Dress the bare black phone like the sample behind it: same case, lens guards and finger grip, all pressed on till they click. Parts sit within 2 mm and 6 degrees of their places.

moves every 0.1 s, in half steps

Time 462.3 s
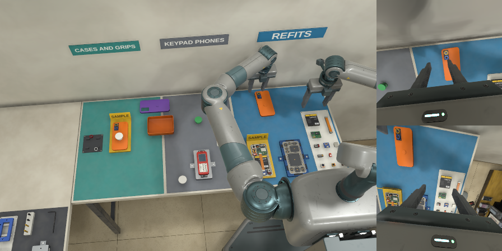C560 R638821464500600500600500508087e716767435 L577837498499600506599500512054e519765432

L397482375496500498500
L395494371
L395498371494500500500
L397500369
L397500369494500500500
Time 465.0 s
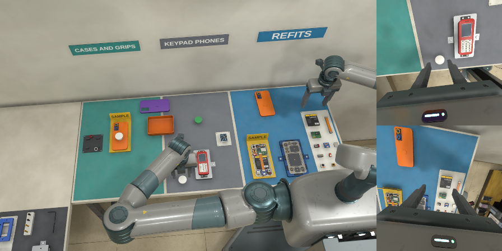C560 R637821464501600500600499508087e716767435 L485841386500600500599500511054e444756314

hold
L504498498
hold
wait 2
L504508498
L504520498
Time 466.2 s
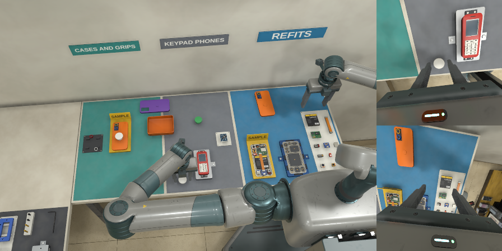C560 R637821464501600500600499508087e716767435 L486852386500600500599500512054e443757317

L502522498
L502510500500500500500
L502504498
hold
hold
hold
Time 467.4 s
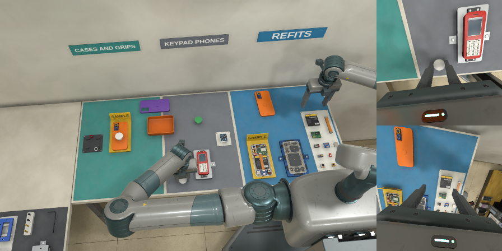C560 R637821464501600500600499508087e716767435 L486855386500600500599500512035e443757319

L510440506
L522410518
L548402542
L577416571
L601444595e500518670
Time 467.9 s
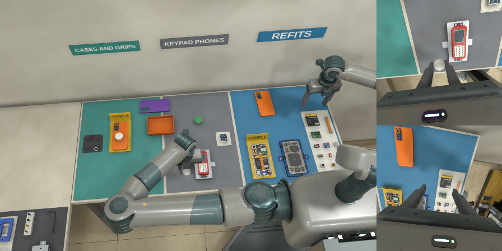C560 R637821464501600500600499508087e716767435 L492838392500600500599500512035e442758325

L615472609
L619488613
L623496611
L623498611
L623498611e572512677
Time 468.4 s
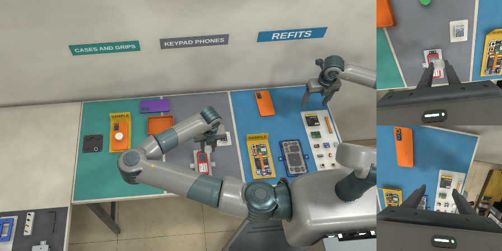C560 R637821464501600500600499508087e716767435 L517835416500600499599500512035e449762367

L623498613
L623498613
L621498611
L621498611
L621498611
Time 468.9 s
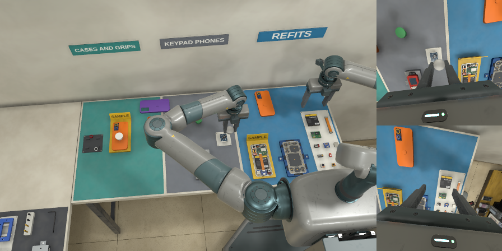C560 R637821464501600500600499508087e716767435 L543835441500600498599500512035e470764400

L621498613
L621498613504500500500
L619498613
L619502613
L617506613
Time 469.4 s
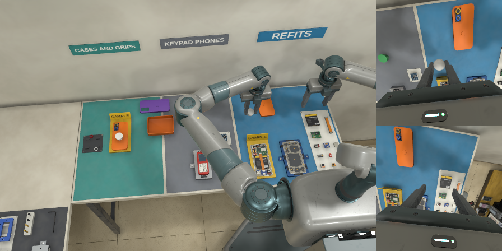C560 R637821464501600500600499508087e716767435 L570835466500600499599501512035e497765422

L611514605
L597520593
L575522575
L554520554
L532514532
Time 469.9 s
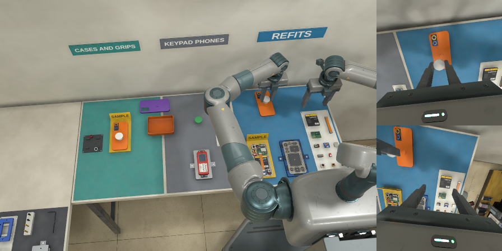C560 R638821464500600500600500508087e716767435 L590839485499600499599501512035e523767433

L512508516
hold
hold
L498498498
hold
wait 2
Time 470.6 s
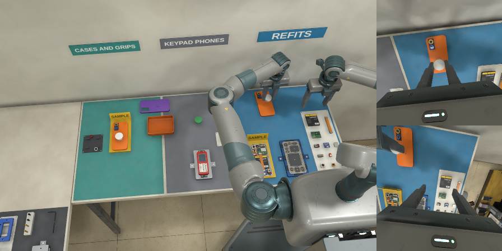C560 R637821464500600500600500508087e716767435 L592841488500600500599500512035e526768433

L496498496
hold
hold
hold
hold
L498506498
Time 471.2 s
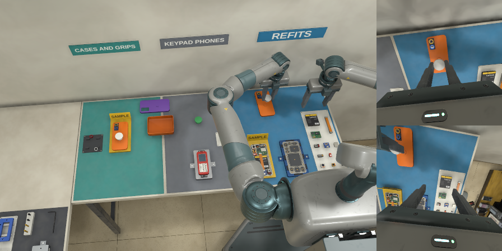C560 R637821464500600500600500508087e716767435 L591841487500600500599500512035e525768433

L498518498
L498536498
L500548496
L500548496
L498538496
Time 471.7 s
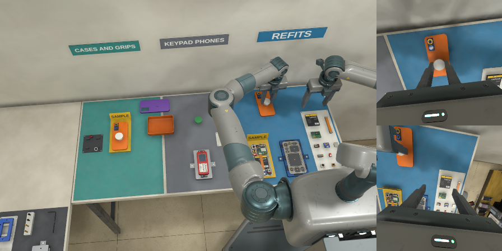C560 R637821464500600500600500508087e716767435 L591849487500600500599500512035e526772433

L498524498
L498516498
L500514498
L500516498
L498520498
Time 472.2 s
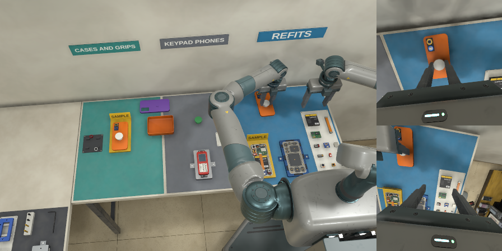C560 R637821464500600500600500508087e716767435 L591852487500600500599500512035e527774433

L498526498
L498528498
L498526498
L498514498
L498502498
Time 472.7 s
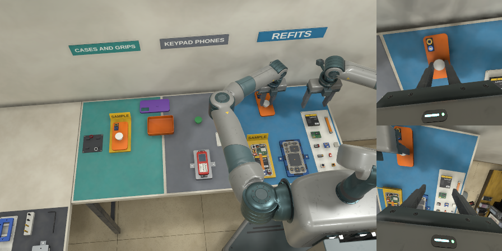C560 R637821464500600500600500508087e716767435 L591852487500600500599500512035e527775433

L498500498
L498498498
hold
hold
hold
L498498498500500500529
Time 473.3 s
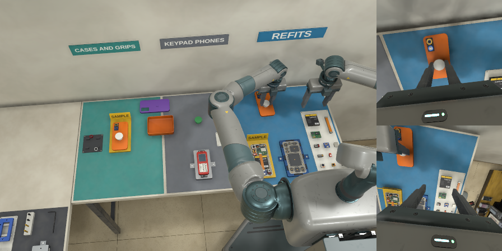C560 R637821464500600500600500508087e716767435 L591852487500600500599500512035e526775433

hold
hold
hold
L500496498
L500486498
L498472496
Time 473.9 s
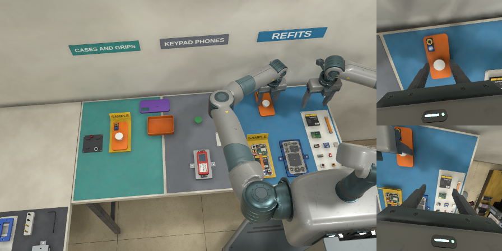C560 R637821464500600500600500508087e716767435 L591852487500600500599500512064e527774433

L492446488
L482424478
L468408464
L458402452
L456410450
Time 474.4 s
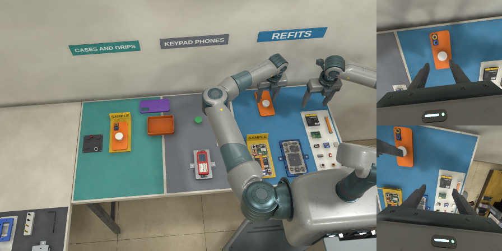C560 R637821464500600500600500508087e716767435 L587837482500600500599500512064e518766432

L460424454
L470446466
L480462476
hold
hold
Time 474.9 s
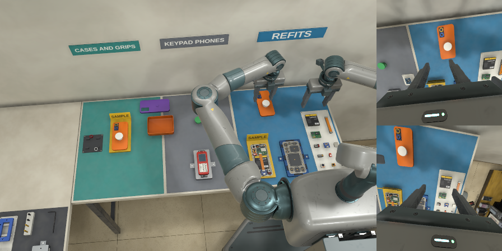C560 R637821464500600500600500508087e716767435 L581825476500600500599500511064e510760429

L498496496
hold
hold
hold
hold
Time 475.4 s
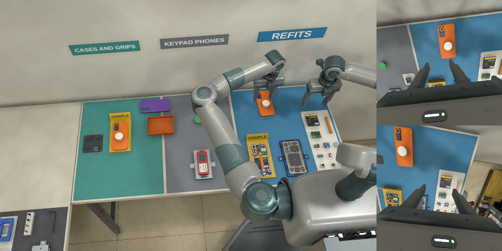C560 R637821464500600500600500508087e716767435 L581825475500600500599500512064e510760429

hold
hold
hold
hold
hold
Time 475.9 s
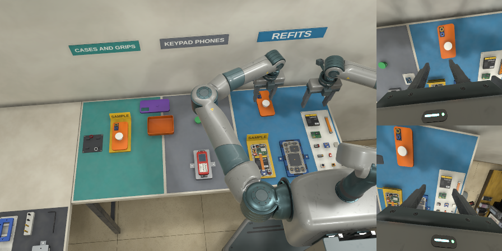C560 R637821464500600500600500508087e716767435 L581825476500600500599500512064e510760429

done
